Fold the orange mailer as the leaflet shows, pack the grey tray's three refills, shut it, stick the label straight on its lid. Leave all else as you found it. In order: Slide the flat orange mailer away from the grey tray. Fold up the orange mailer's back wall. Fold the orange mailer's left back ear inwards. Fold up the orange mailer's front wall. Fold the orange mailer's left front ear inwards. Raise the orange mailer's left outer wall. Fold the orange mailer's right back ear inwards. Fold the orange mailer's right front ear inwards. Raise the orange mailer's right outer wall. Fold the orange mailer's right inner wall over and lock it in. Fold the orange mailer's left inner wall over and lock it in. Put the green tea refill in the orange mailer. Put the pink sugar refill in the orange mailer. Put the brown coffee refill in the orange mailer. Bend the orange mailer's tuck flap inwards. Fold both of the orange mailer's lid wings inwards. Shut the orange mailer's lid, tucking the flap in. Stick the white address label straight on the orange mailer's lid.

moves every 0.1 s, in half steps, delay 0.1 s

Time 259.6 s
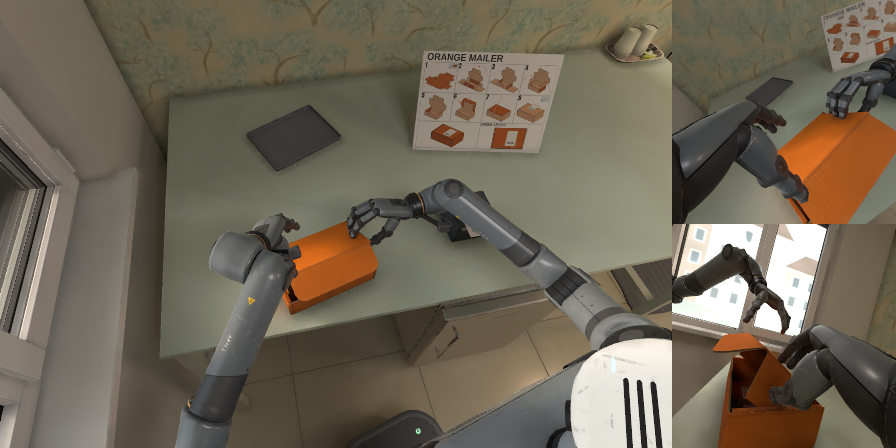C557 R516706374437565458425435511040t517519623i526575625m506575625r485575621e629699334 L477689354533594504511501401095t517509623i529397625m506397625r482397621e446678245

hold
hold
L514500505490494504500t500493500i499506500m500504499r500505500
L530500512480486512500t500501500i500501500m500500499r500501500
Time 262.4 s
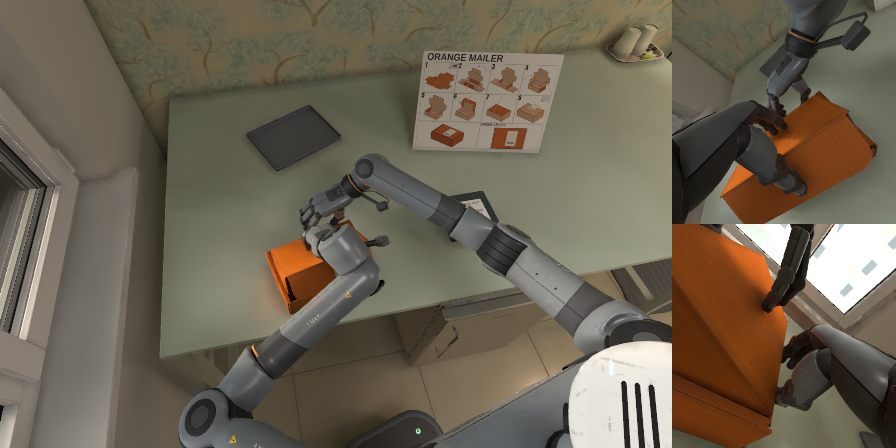C557 R489722390475597491410474465039t517519623i526574625m506575625r485575621e587676346 L497706358502600496543495410083t517503624i528405626m506402625r483406621e452678266

Ri500501500 L497508506514500505500i500501500
L496506504514500505500t501495501
L497506503513500507500t501495501
L497506506511500506500
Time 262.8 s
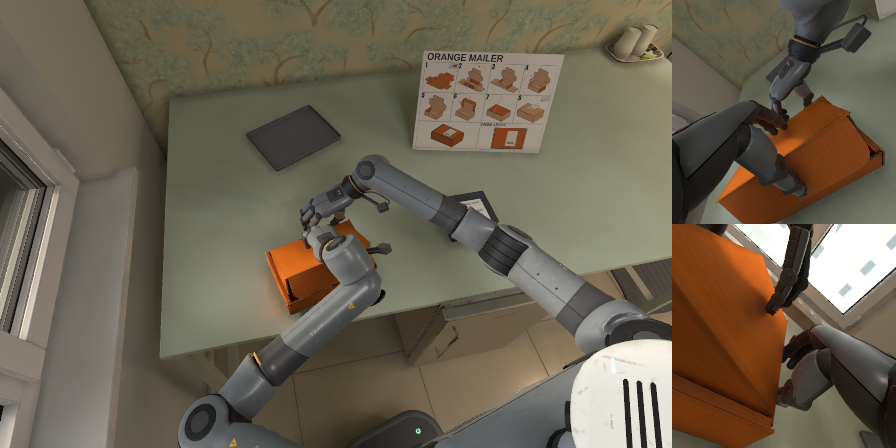C557 R489722390475597491410474465040t517519623i526575625m506575625r485575621e587677346 L496707359498600505543506410083t516504624i528406626m506403625r483407621e452679264

L496506507510500504500
L496506507510498504500
hold
Ri500499500
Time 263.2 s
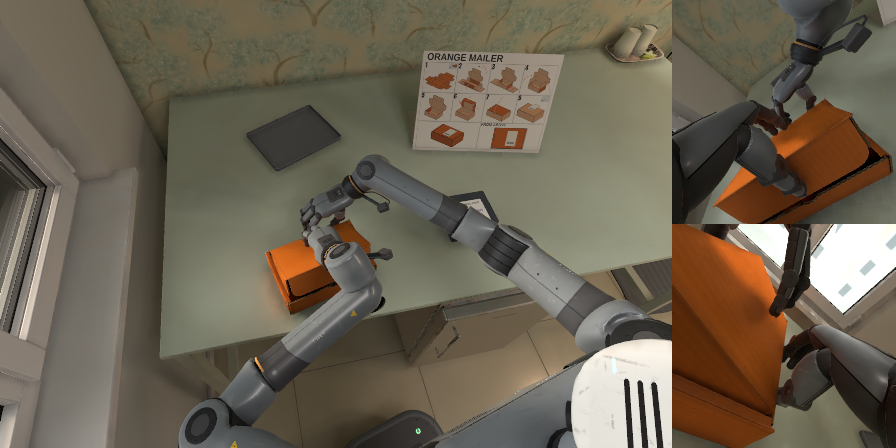C557 R489722390475596491410474465040t517519623i526575625m506575625r485575621e587677346 L496708360495599511543512411084t516504624i528406626m506403625r483407621e452680263

hold
hold
hold
hold
hold
hold
hold
hold
Ri500500499
hold
hold
hold
hold
Ri500500501
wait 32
L496506501507500504500
